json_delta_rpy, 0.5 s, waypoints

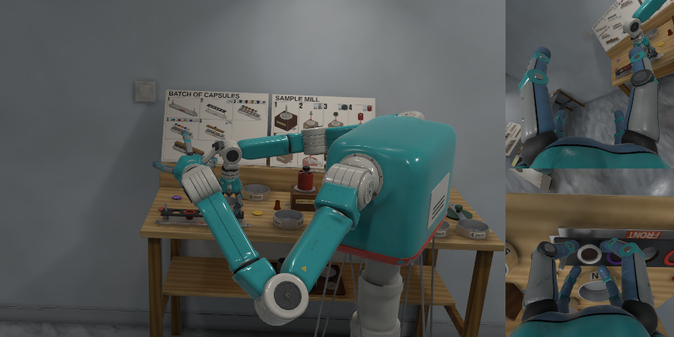R 580 -91 58, 3 -7 -100, 97 -24 5, 44, tips 0 -30 123, 28 0 123, 0 27 123, -28 0 123. L 417 376 385, 72 -69 -7, -69 -72 2, 126, tips 0 73 123, 73 0 123, 0 -73 123, -73 0 123. Base. Camera -413 1485 844, 47 -82 -32, -86 -51 4

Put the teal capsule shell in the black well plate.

{"right": {"position": {"x": -0.6, "y": -1.2, "z": 23.0}, "grip": 0.38, "thumb": {"thumb_x": 0.0, "thumb_y": -1.5, "thumb_z": -0.2}, "index": {"index_x": 2.3, "index_y": 0.0, "index_z": 0.0}, "middle": {"middle_x": 0.0, "middle_y": 3.4, "middle_z": 0.8}, "ring": {"ring_x": -2.7, "ring_y": 0.0, "ring_z": 0.0}}}
